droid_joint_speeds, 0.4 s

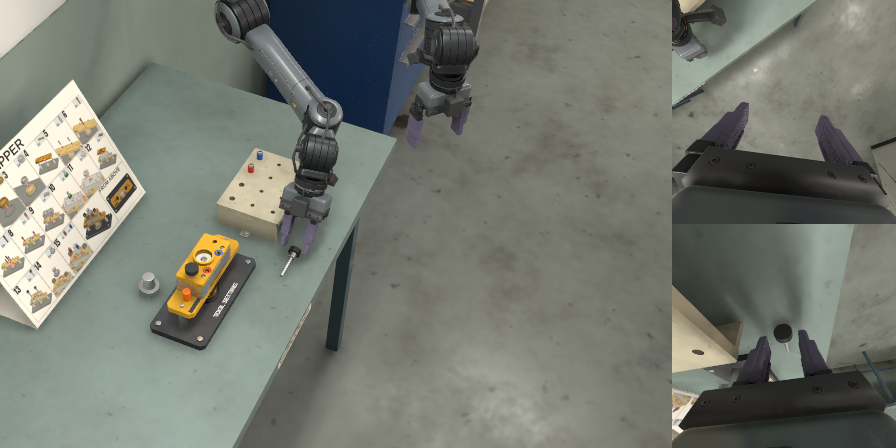R joints 1 -5 -14 70 46 -52 23, 440 -243 38, 25 -32 -91, 78 63 0, 40. L joints 20 -8 -27 90 6 -111 22, 490 29 293, 0 0 -100, 0 100 0, 94. Torso joints 711. Base. Camera 1588 -898 1461, -58 38 -72, 47 88 8

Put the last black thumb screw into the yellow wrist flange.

[0.03, -0.02, 0.05, -0.13, -0.10, 0.10, 0.08, 0.57, 0.00, 0.00, 0.00, 0.00, 0.00, 0.00, 0.00, 0.00, 0.000, 0.000, 0.000, 0.000]
